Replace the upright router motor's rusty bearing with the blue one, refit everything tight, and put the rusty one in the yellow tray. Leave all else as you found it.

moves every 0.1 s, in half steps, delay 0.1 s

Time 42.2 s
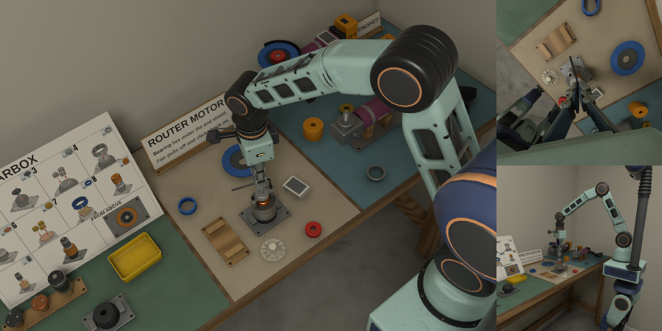C553 R481743421500600501471499596002e544624379

R520500486499382498500
R522500489499382498500
R525500495499382498500
R523500500499390498500
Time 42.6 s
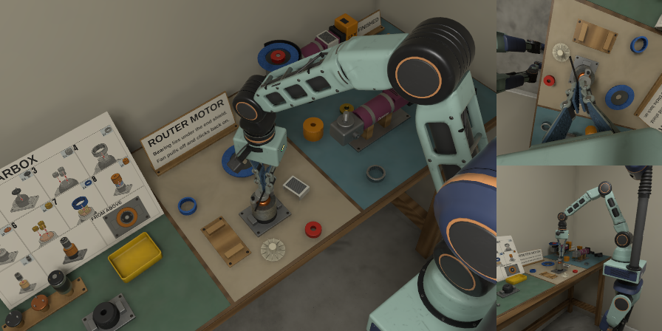C553 R486742417499600500404499528002e549623381

R514494501499430498500
R504486500500474500500
hold
hold
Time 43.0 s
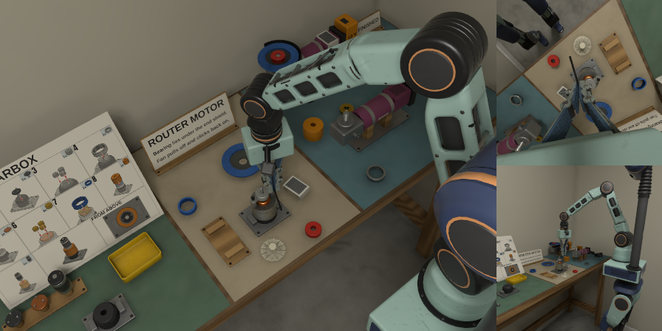C553 R489741417500600500403500475002e553622382

hold
hold
hold
R482482490501544497500
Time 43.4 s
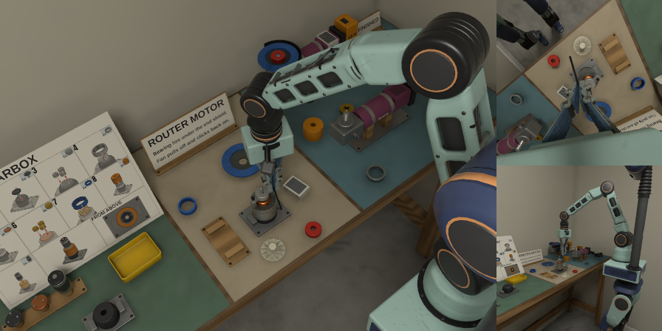C553 R489741417500600500403500475002e553622382

R463468478500588496500
R449480465501604495500
R442506462499606494500
R441524463497606495500e441522495
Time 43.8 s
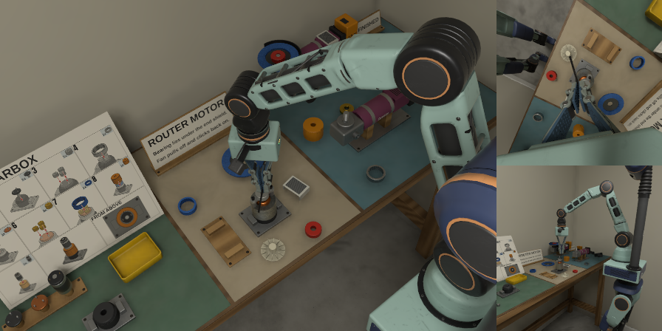C553 R484736414502600500401502517002e549622379

R441532463498606497500
R444536461496606498500
R448538463497606499500
R447542466496606500500
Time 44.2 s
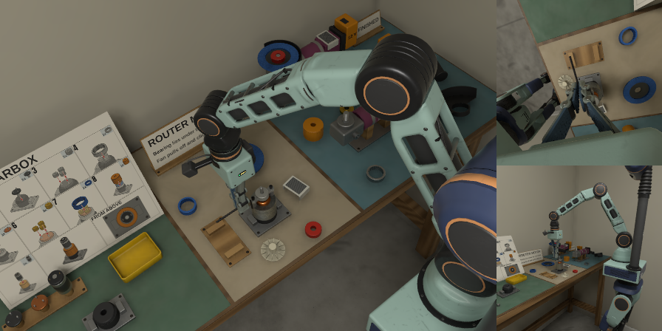C553 R470743404504600494451507587002e536628378

R450546467496606500500
R454550469495606503500
R459554473495606503500
R469550479495606503500
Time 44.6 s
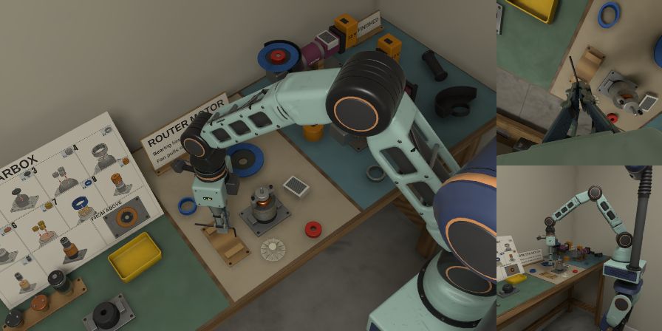C553 R460752398499599490518510598002e526633376

R481544488498596504500
R496540498499562503500
R508534505499522503500
R517522513496502505500
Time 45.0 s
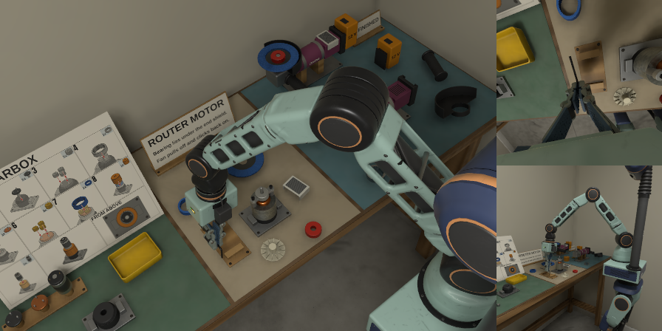C553 R454763394490599491580513558002e521635373

R524510516493500509500
R523506514491500512500
R520510514493498511500
R519514512492498510500
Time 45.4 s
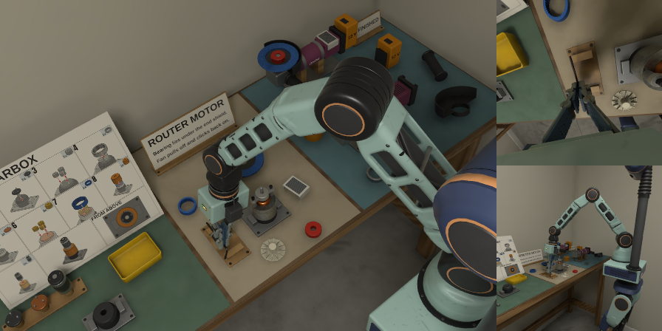C553 R458767397483598487580521556002e524635378

R516516511492498510500
R519518512495498508500
R520516514498500504500
R514512508
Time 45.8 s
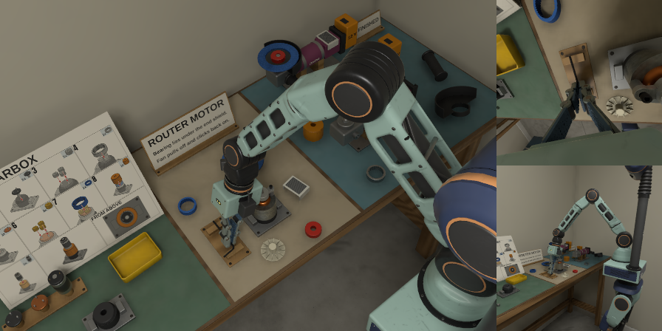C553 R461770400476595482578530555003e529636387

R506510506502500499510
R501508502502500496505
R500504500501500497500
hold
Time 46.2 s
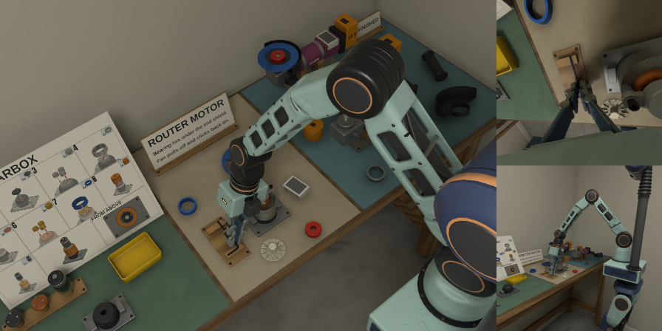C553 R463772401476595482578530555007e529636388

hold
hold
R504490502
R505474504502492499512
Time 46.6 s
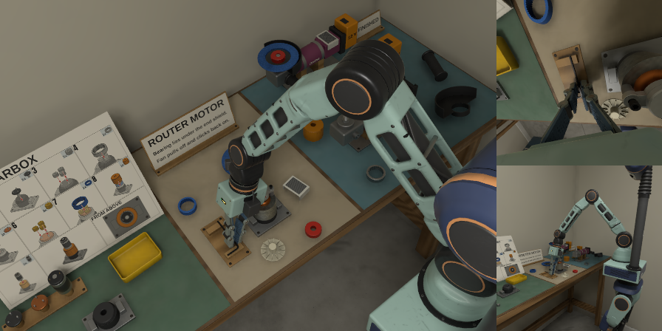C553 R463772401477596482578529555011e529637388

R509436507507456496500
R511402510511418491521
R521390520516400488500
R534398533518396491511
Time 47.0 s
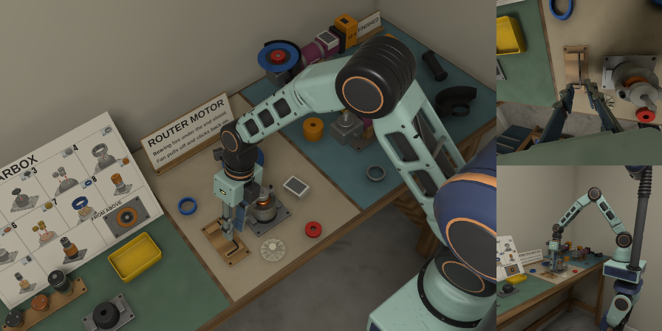C553 R465759402485597481558524578034e533632384

R551414551520394495500
R564434564520394498507
R560468562520396502500
R550502552516402504500
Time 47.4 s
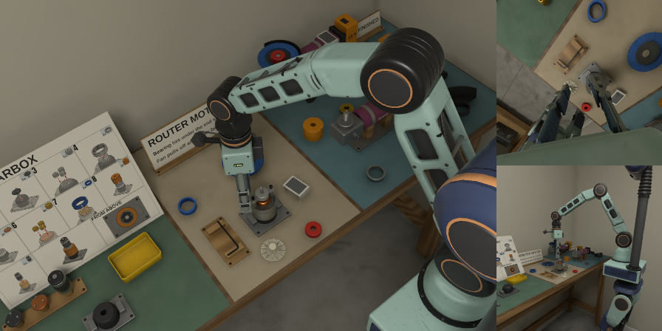C553 R475741412500600491486509599046e541626381

R526534529511440503500
R509556511
R500552500500498500500
R499534498500500500460
